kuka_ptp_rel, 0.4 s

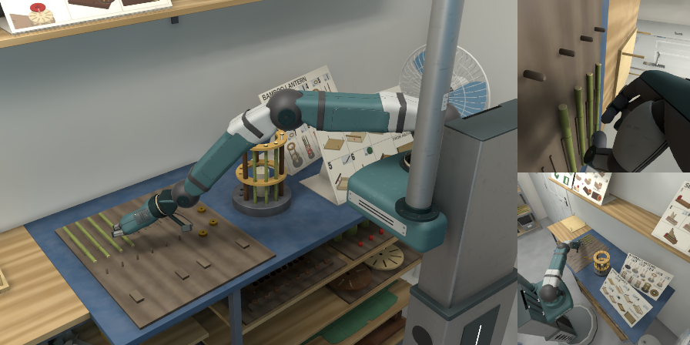R joints -51 79 60 -19 -65, 576 602 908, 78 10 -61, -13 99 0, 6, tips 18 32 107, 18 62 108, 6 44 74. Torso joints 778. Base. Camera -671 948 1764, 74 -47 -48, -54 -84 -2

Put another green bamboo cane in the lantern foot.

PTP_REL {A1 -0.03, A2 4.70, A3 -4.51, A4 0.45, A5 0.75}
GRIP(6.5)
